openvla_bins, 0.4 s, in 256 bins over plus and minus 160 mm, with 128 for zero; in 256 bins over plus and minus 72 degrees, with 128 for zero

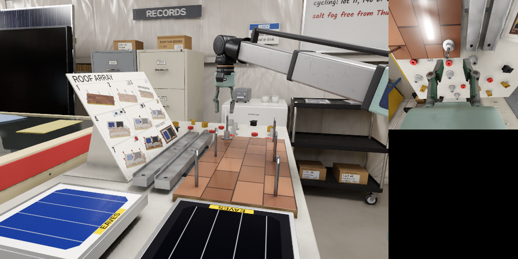R 113 -77 1013, 0 97 22, -96 -6 26, 44. Base. Camera 1157, 0 -98 -22

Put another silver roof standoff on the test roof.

96 154 174 128 128 128 116 128 128 128
